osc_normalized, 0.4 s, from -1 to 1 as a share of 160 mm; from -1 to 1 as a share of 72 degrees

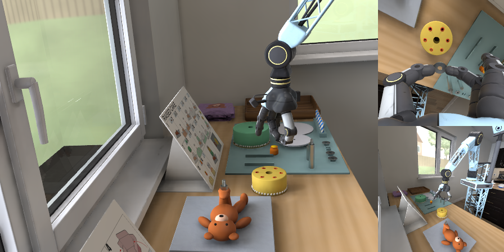R 628 283 934, 2 -1 -100, 70 -71 2, 21, tips 0 -25 158, 30 101 174, 0 19 160, -30 100 173. Camera 235 1447 1398, 51 -81 -31, -86 -51 -9

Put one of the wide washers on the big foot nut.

[0.080, 0.300, 0.033, 0.002, 0.001, 0.228, 0.92, 0.000, 0.000, 0.000, 0.000, 0.000, 0.000, 0.000, 0.000, 0.000, 0.000, 0.000, 0.000]
